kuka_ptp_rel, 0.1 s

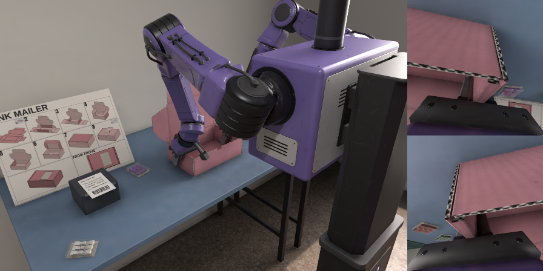R joints 115 4 22 107 39 35 -57, 517 -130 29, 48 0 -88, 1 100 0, 13. L joints 115 0 23 105 44 33 -59, 521 106 28, 48 0 -88, 1 100 0, 13. Torso joints 761. Base. Camera -319 670 650, 69 -56 -46, -65 -76 -3

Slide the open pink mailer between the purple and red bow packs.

R: PTP_REL {A1 0.06, A2 0.05, A3 0.02, A4 0.15, A5 -0.16, A6 0.11, A7 0.08}
R: GRIP(3.9)
L: PTP_REL {A1 0.07, A2 0.02, A3 0.04, A4 0.14, A5 -0.13, A6 0.12, A7 0.09}
L: GRIP(4.0)
SET_base({forward 24.3, left 0.0, turn_left 0.05})
